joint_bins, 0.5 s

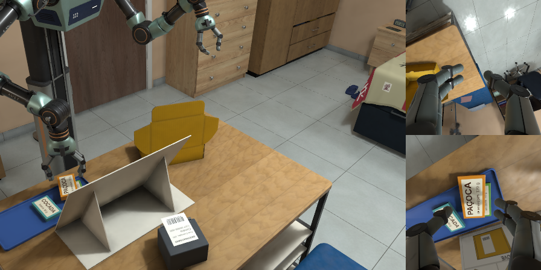R joints -22 65 96 61 -68 -35, 352 -538 82, 4 -4 -100, 75 67 0, 76, tips 0 -47 145, 12 46 146, -12 46 146. L joints 35 -1 101 5 -112 -137, 615 205 315, 40 -10 -91, 72 64 24, 37, tips 0 28 146, 12 -26 146, -12 -26 147. Torso joints 862. Base. Camera 1063 -1376 955, -23 80 -56, 94 32 7

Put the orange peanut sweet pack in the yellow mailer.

146 92 105 100 121 107 125 128 128 129 128 127 128 128 128 129 128 128 128 128 128 128 74 128 128 128 128 128 128 128 128 128 128 128 128 128
